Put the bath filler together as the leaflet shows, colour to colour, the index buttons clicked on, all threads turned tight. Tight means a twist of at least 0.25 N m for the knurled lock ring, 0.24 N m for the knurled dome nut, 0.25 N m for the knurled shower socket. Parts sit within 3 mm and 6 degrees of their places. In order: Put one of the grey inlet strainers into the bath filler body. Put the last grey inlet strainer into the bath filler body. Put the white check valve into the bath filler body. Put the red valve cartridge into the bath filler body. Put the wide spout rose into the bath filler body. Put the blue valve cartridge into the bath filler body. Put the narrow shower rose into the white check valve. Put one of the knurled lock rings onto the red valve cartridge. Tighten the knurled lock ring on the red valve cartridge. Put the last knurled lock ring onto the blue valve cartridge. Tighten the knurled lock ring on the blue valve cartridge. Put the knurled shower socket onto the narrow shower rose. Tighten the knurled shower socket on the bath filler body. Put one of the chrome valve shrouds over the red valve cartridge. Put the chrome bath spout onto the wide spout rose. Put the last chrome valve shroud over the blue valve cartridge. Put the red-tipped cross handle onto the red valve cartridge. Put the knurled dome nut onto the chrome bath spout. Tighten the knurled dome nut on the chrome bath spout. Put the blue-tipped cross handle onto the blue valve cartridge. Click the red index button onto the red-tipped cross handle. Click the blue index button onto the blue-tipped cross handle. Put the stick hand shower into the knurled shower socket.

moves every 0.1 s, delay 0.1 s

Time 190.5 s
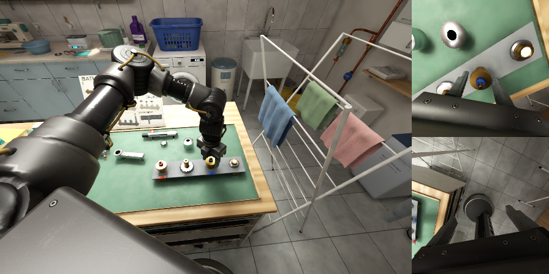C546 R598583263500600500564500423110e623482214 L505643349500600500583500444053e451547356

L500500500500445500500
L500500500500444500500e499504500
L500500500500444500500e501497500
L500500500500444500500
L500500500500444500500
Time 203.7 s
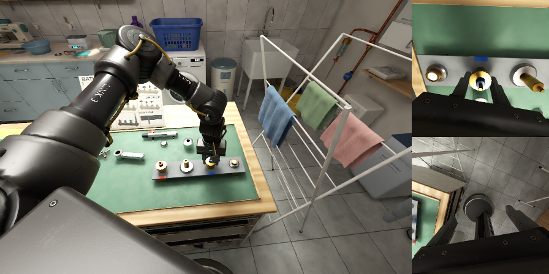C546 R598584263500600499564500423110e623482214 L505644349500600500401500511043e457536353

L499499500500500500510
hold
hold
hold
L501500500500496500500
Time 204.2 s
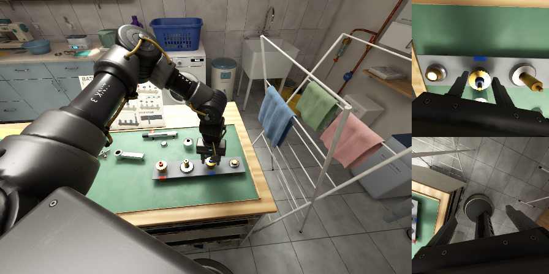C546 R598584263500600499564500423110e624482214 L505644349500600500401500511053e457536354

L501500500500478500500
L500500500500458500500
L499501500500447500500
L500500500500445500500
L500500500500444500500
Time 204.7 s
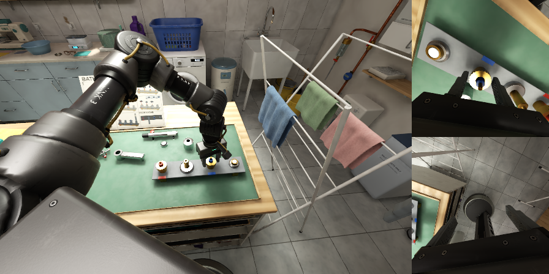C546 R598584263500600499564500423110e623482214 L505644349500600500412500452053e455539354

L500500500500445500500e497506501
L500500499500446500500
L500500499501446500500
L499500499500445500500
L500500500500445500500
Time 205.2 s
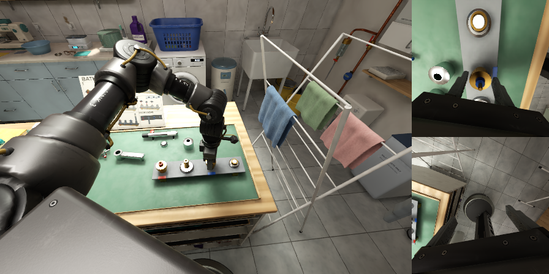C546 R598584263500600499564500423110e623482214 L505644349500600500494500400053e453543355

L500500500500445500500
L500500500500445500500
L500500500500445500500e497505501
L500500500500445500500
L500500500501446500500
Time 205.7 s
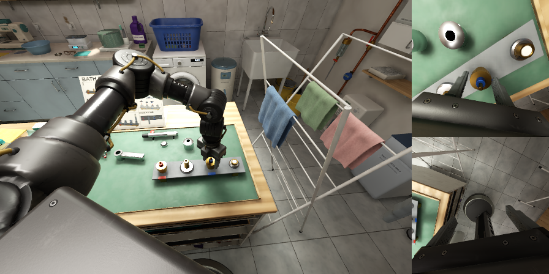C546 R598584263500600499564500423110e623483214 L505645349500600500581500442053e451549356

L499501500500446500500
L500500500500445500500e500499500
L500500500500445500500e502494500
L500499500500446500500
Re501499501 L500499500500446500500e500500500
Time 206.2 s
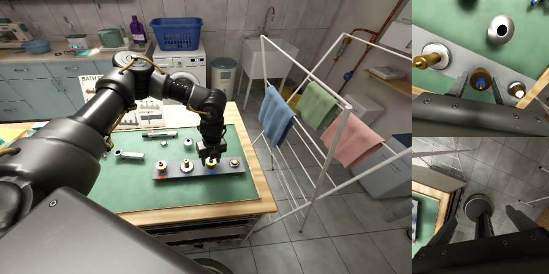C546 R598584263500600500564500423110e623482214 L505644349500600500593500537053e450550356

L500501500500444500500e501499500
L500500500500445500500
L500499499500446500500e499501501
L500499500500449500500e502494500
L500500500500467500500
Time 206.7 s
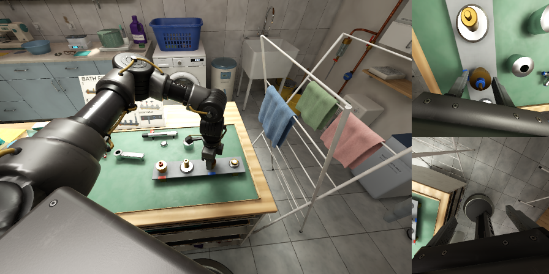C546 R598584263500600500564500423110e623483214 L505644349500600500519500598053e450551356

hold
hold
L500500500500500500460
L500500500500500500460
L500500500500500500460
L500500500500500500460
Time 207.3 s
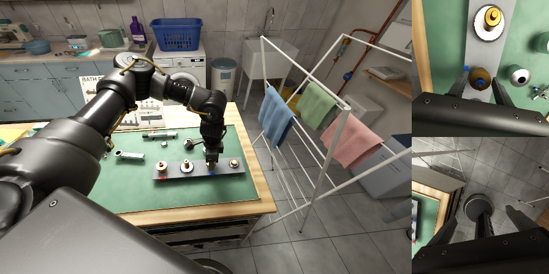C546 R598584263500600499564500423110e624483214 L505645349500600500499500600049e451550356

L500500500500500500490
L500500500500500500490
L500500500500504500490
L500500500500523500500
L500500500500543500500e501491500
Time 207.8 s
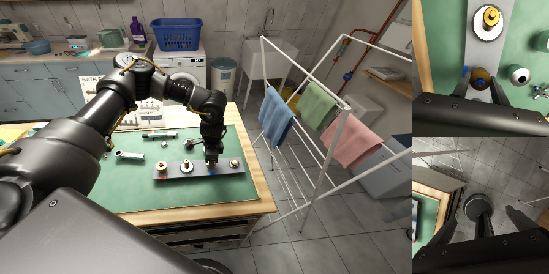C546 R598584263500600499564500423110e624483214 L505645349500600500505500600043e451550356

L500500500500553500500
L500500500500555500500
L500500500500556500500e504490499
L500500500500556500500
L500500500500556500500
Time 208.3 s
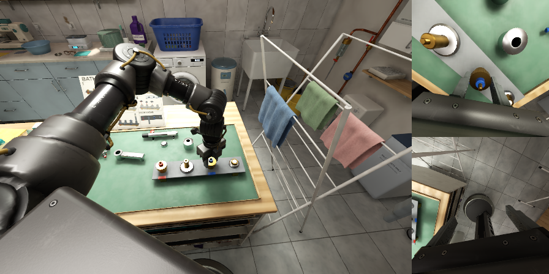C546 R598584263500600500564500423110e624482214 L505644349500600500585500553043e452545355

L499500500500556500500
L499500500500555500500e506489498
L499500500500555500500
L499500500500556500500
L499500500500555500500
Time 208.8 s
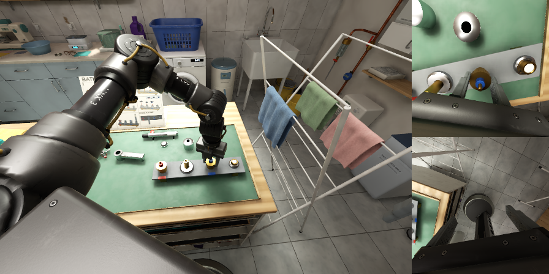C546 R598584263500600499564500423110e623482214 L505645349500600500589500455043e454540355

L499500500501556500500
L499500500501555500500e500499500
L499500500500556500500
L499500500500556500500e500500500
L499500500501556500500e500501500
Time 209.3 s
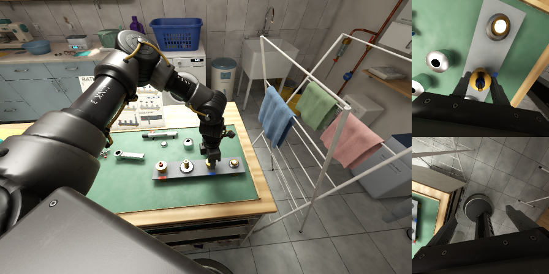C546 R598584263500600499564500423110e624482214 L505645349500600500509500400043e456538354

L499500500501554500500
L499500500501547500500e500500500
L499500500501539500500e497503501
L499500500501529500500
L499500500501520500500
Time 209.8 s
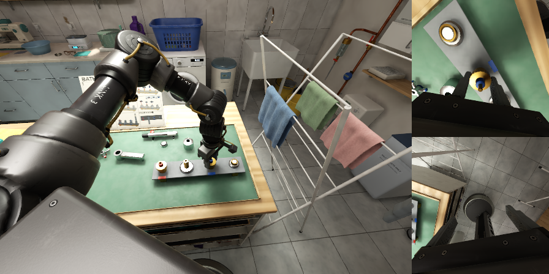C546 R598584263500600499564500423110e623482214 L505645349500600500431500428043e455539354

L499500501501511500500
hold
L499499500500502500500
hold
L499499500500501500510
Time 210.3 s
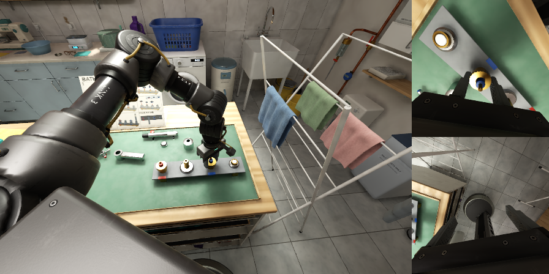C546 R598584263500600499564500423110e623482214 L505645349500600500423500437043e456538354

L499500500500501500509
hold
hold
L500497500
L500487500
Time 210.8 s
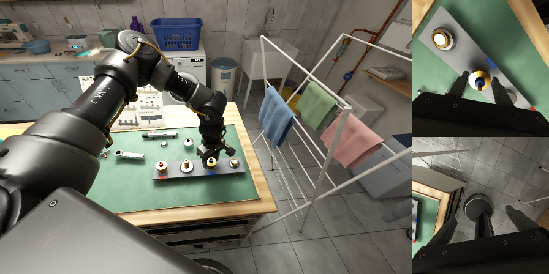C546 R598584263500600499564500423110e624482214 L505645349500600500422500437052e456538354

L500475500
L499468500
L497468500500500500508
L492475502500498500500
L485484505500496500500
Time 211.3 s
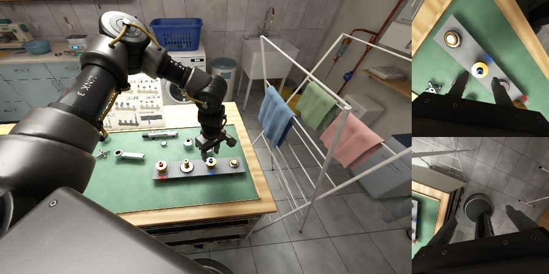C546 R598584263500600499564500423110e624482214 L504631350500600500422500437053e452530353

L476492508500492500500
L468497511500488500500
L462499512499484500500
L459500513499482500500
L459501513500481500500
